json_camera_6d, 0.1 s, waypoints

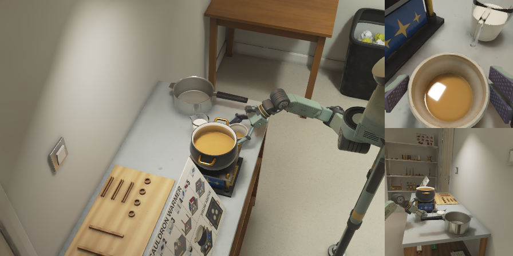R 192 22 2006, -72 58 37, -22 -70 68, 106. Base. Camera 1506, -1 -69 -72
{"arm": {"position": [0.192, 0.022, 2.006], "rotation": [-0.656, -0.407, -0.635, -0.221, -0.702, 0.677], "gripper": 0.106}, "base": [0.000, 0.000, 0.000]}

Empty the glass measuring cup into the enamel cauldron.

{"arm": {"position": [0.191, 0.005, 1.987], "rotation": [-0.661, -0.405, -0.632, -0.220, -0.701, 0.679], "gripper": 0.106}, "base": [0.000, 0.000, 0.000]}
